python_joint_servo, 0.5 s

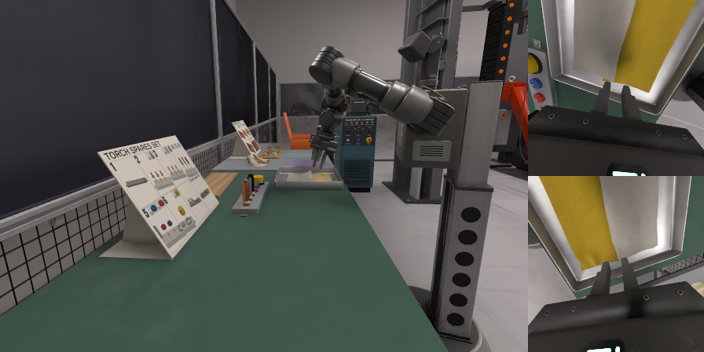R joints 118 21 -119 118 -60 1 -99, 510 -141 98, 24 6 -97, 94 23 25, 20. L joints 120 1 -115 117 -64 5 127, 464 50 99, 25 6 -97, -94 -23 -25, 20. Torso joints 678. Base. Camera 237 1310 349, 35 -91 -23, -93 -35 -3
right.servo_j([2.060, 0.359, -2.069, 2.061, -1.040, 0.009, -1.725])
right.gripper.move(0.020)
left.servo_j([2.099, 0.013, -2.010, 2.035, -1.117, 0.089, 2.209])
left.gripper.move(0.020)
torso.move(0.678)
base.move(0.000, 0.000, 0.000)

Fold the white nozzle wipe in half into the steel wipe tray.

right.servo_j([2.134, 0.314, -2.044, 1.869, -1.120, 0.373, -1.851])
left.servo_j([2.153, 0.099, -1.966, 1.908, -1.096, 0.383, 2.038])
torso.move(0.679)
